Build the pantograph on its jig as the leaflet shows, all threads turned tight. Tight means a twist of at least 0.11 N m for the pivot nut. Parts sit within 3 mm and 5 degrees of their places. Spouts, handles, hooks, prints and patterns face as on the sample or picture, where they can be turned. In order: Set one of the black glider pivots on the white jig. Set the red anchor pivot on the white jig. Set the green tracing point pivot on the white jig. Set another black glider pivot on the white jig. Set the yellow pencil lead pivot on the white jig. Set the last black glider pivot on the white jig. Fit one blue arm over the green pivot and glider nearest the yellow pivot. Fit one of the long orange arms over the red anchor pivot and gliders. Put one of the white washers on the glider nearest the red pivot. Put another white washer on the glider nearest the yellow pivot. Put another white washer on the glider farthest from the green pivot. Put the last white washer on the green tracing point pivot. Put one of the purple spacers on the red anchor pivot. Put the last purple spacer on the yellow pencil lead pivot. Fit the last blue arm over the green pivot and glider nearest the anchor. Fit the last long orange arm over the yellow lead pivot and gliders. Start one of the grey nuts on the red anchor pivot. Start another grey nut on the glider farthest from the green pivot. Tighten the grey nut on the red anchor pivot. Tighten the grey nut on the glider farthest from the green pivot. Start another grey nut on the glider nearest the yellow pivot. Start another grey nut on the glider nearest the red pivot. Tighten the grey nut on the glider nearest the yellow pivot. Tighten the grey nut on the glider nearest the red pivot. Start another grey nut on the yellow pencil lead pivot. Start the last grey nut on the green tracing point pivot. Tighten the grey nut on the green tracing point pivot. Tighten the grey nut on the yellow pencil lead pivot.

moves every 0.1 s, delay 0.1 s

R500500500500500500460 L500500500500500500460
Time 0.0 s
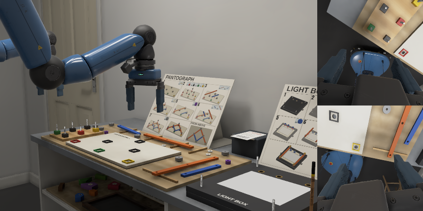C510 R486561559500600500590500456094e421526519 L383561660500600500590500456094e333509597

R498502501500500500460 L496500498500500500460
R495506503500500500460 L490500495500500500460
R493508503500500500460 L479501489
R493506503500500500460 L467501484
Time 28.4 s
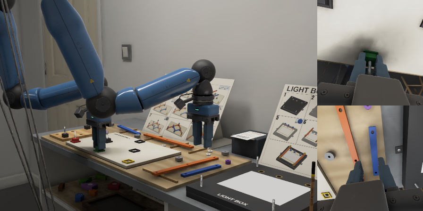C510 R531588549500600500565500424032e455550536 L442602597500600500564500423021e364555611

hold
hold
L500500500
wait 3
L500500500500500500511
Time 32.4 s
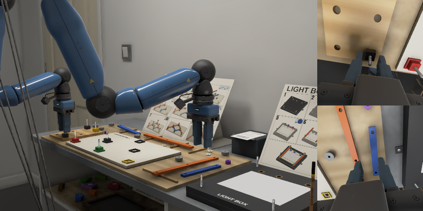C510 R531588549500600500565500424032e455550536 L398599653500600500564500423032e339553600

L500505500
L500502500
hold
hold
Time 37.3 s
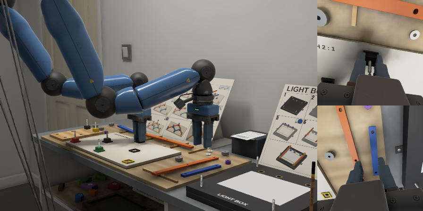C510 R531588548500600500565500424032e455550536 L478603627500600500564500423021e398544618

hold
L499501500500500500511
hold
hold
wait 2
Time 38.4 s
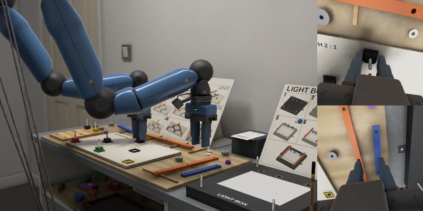C510 R529588551500600500565500424032e454550537 L478600627500600500564500423032e398544618

R468501535 L494469504
R465501539 L484479510
R464501540 L472489518
R464501540 L461495525
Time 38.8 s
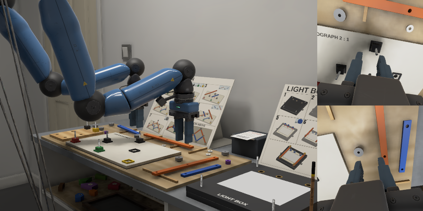C510 R515588567500600499565500424032e445552539 L473589630501600500564500423032e396545619

R465501540 L456499529
R465501540 L454500530
R465501539 L454500530
R465501539 L455501530
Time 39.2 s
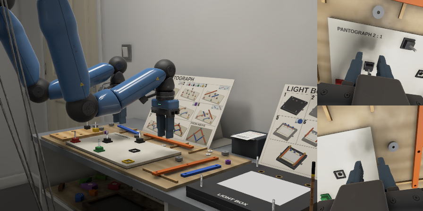C510 R501589586500600499565499424032e439554541 L454588643501600500564499423032e382550621

R465501540 L455501530
R465501540 L455500530501500500500
R465501540 L454500530
R465501540 L454500530501500499500
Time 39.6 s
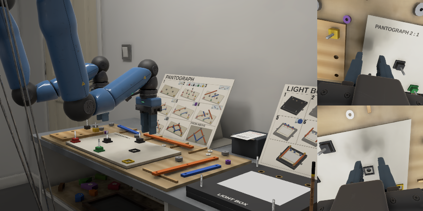C510 R486590603500600499565499424032e436554545 L435588657501600500564499423032e369554621

R466500540 L455500529
R466500540 L455500529501500500500
R465501540 L455500530502500501500
R465501540 L455500531
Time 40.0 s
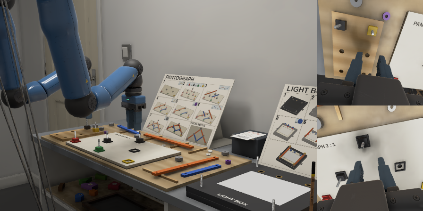C510 R471590622500600499565499424032e436552552 L416588671503600501564499423032e360555619

R466501540 L455500531
R466501540 L455500530
R465501540 L457500528
R465500540 L462500526
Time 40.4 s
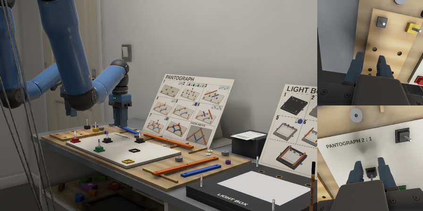C510 R456591640500600499565499424032e434549564 L397588684502600502564500423032e357555618

R465500540501501500500 L471500520501500502500
R465501539 L481500513
R466501539 L490500507
R466500539
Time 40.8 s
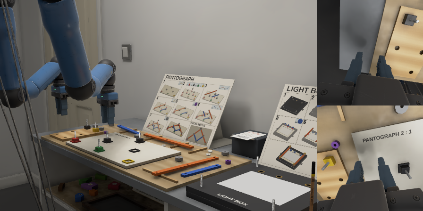C510 R442591658500600500564499423032e431542578 L386588692501600503564501423032e357555620

R468500537
R472501532
R479501524
R486502515
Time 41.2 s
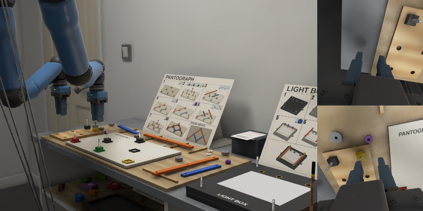C510 R429592674500600499564499423032e426531593 L385588693501600503564502423032e357555621

R493502508 L500499500
hold
hold
hold
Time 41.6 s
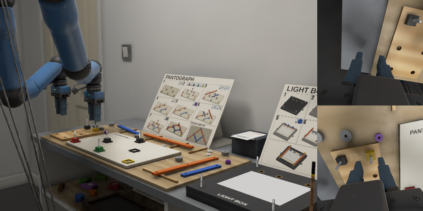C510 R426592677500600500564500423032e425527597 L385588693501600503564502423032e357555621

hold
R501505500
R502512501
R502518500
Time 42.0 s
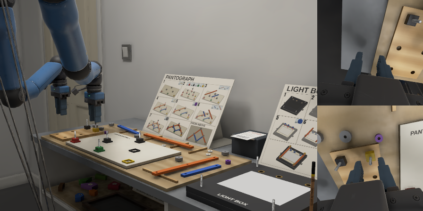C510 R426594677500600500564500423032e425527597 L385588693501600503564502423032e357555621

R501522500
R500518500
R500511500
R500505500
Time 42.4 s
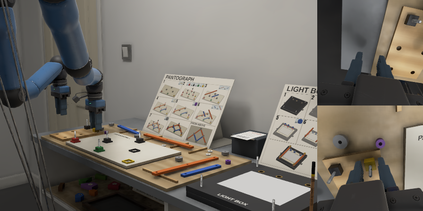C510 R427602677500600500564500423032e425525599 L385588693501600503564502423032e357555621

R500502500
hold
hold
R500500499500500500468
hold
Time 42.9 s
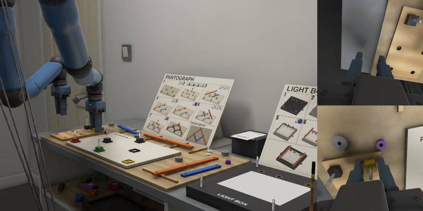C510 R427603677500600500564500423032e425524600 L385588693501600503564502423032e357555621

hold
hold
hold
hold
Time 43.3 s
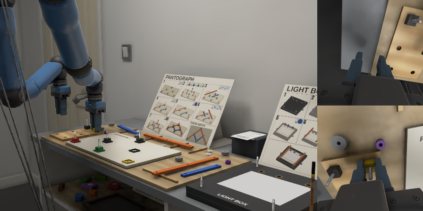C510 R427603677500600500564500423021e425525599 L385588693501600503564502423032e357555621

hold
hold
R500491500
R500481500
R500468500
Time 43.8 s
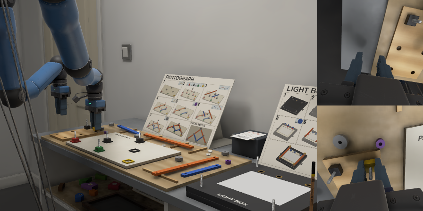C510 R427602677500600500564500423021e425525599 L385588693501600503564502423032e357555621

R500458498
R503460491
R508470482 L501500500
R514486468 L506501500499500500500
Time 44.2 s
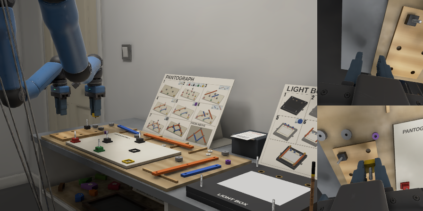C510 R428585675500600501564500423021e425529595 L385588693501600503564502423032e357555621

R519498456 L513502499
R522505450 L524503499499500500500
R523507448 L534504498498500501500
R523508448 L540505499
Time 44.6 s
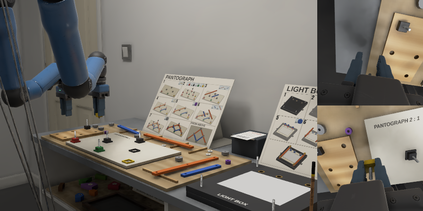C510 R435583656500600501564501423021e428541580 L393589692500600501564500423032e359555623

R522508449 L541506499
R522508449 L537505499
R522508449 L529504499
R522507449 L519503499
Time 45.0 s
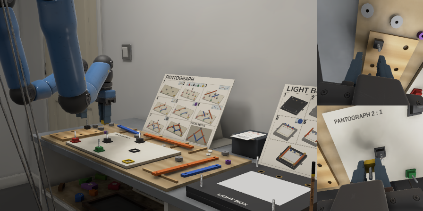C510 R444586633500600501564501423021e429551560 L410591691499600500564500423032e364554628

R522507449 L512501500
R521508449 L506500500
R521508450
R522507450
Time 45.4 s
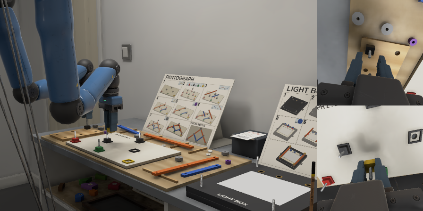C510 R453589610500600501564501423021e427555541 L415592691500600500564500423032e367553630

R522507450
R522507449
R522507449
R522508450
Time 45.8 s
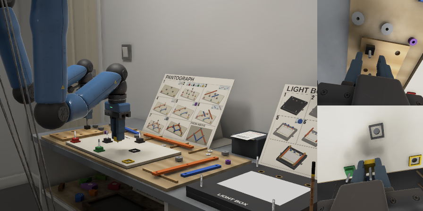C510 R461592588500600501564501423021e420555525 L414592691500600500564500423032e367553630

R522508451
R519509455
R516510463
R511511477
